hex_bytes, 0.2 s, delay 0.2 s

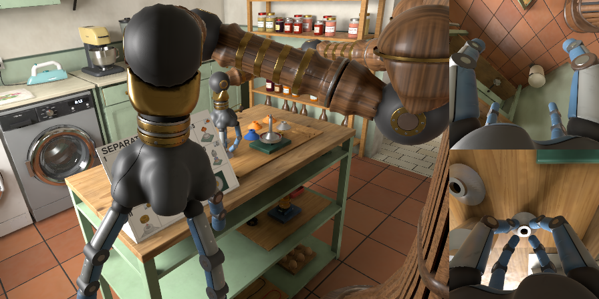R -38 625 1274, 1 100 0, -5 0 -100, 37, tips 0 -28 179, 29 0 179, 0 28 179, -29 0 179. L -106 335 358, -14 99 0, 69 10 72, 195, tips 0 110 179, 110 0 179, 0 -110 179, -110 0 179. Base. Camera 1491, -3 44 90, 100 6 0

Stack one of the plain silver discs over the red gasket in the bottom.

8048027FF800800800EE48007E27F88178007F98007CB7F57DA8017FA800800800800800800000800800800800800800800800800800800800800800800
